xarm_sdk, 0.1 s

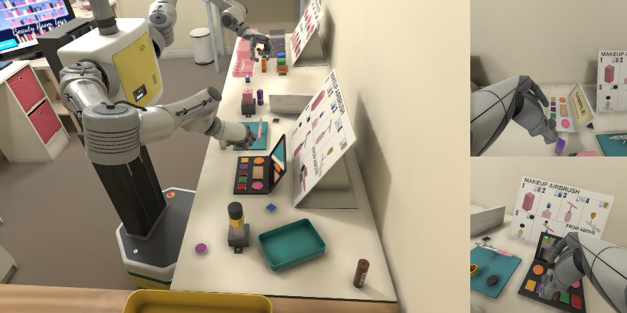R 494 -66 115, -3 40 -92, 99 16 4, 14, tips 16 30 123, 18 73 124, 7 47 80, -11 43 71. L 452 420 199, 24 -53 -82, -91 -42 0, 16, tips 16 -28 122, 18 -73 123, 7 -47 80, -11 -44 71. Base. Camera 803 -876 778, -30 71 -64, 95 30 -10
right.set_servo_cartesian([494.3, -65.5, 114.7, 177.7, -23.6, 100.4])
right.set_gripper_position(114)
right.move_thumb(16.2, 29.6, 122.6)
right.move_index(18.0, 72.8, 124.2)
right.move_middle(7.2, 46.7, 80.3)
right.move_ring(-10.5, 43.4, 71.2)
left.set_servo_cartesian([451.7, 419.8, 199.3, 179.8, -35.3, -65.3])
left.set_gripper_position(129)
left.move_thumb(16.0, -28.1, 122.5)
left.move_index(17.6, -73.1, 123.3)
left.move_middle(7.1, -46.8, 80.3)
left.move_ring(-10.8, -43.9, 71.2)
base.move(0.0, 0.0, 0.0)

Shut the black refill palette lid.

right.set_servo_cartesian([494.3, -65.6, 114.5, 177.8, -23.6, 100.4])
right.set_gripper_position(56)
right.move_thumb(23.8, 73.1, 119.8)
right.move_index(19.4, 123.0, 123.5)
right.move_middle(4.6, 81.2, 125.3)
right.move_ring(-12.5, 56.4, 105.3)
left.set_servo_cartesian([451.8, 419.7, 199.3, 179.8, -35.3, -65.4])
left.set_gripper_position(132)
left.move_thumb(15.6, -27.5, 122.1)
left.move_index(17.2, -72.4, 123.3)
left.move_middle(7.1, -46.9, 80.0)
left.move_ring(-10.8, -43.8, 70.7)
